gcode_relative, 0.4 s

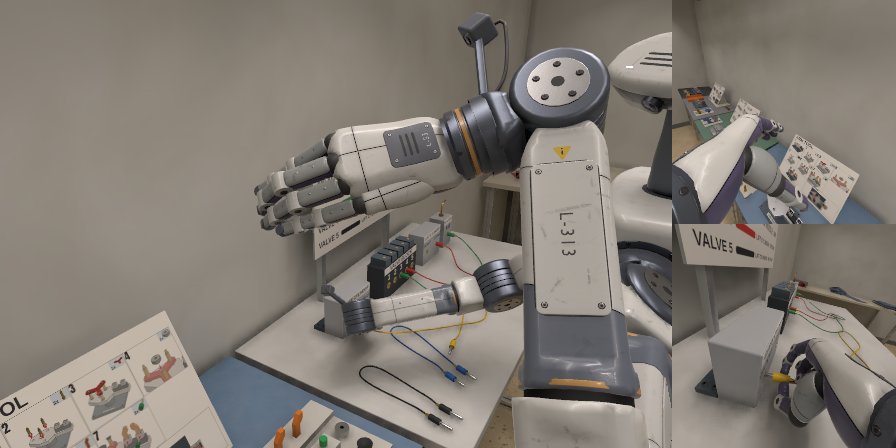R 649 -145 34, 44 -24 -87, -9 -97 23, 1, tips 17 35 106, 22 58 108, 6 45 63, -10 43 56, -22 42 51. L 341 433 616, 73 -16 -67, -41 -88 -24, 96, tips 15 12 123, 21 -106 124, 4 -106 125, -13 -107 122, -28 -104 102. Base. Camera 71 803 773, 52 -77 -37, -83 -56 -1

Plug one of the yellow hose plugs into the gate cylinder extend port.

T1 G91 G1 X18.0 Y1.2 Z0.7 A0.0 B0.0 C0.0 S0.0
T1 M100 (thumb) 0.9 6.8 -4.6
T1 M100 (index) 1.5 -5.9 -5.1
T1 M100 (little) -0.3 0.0 -1.1
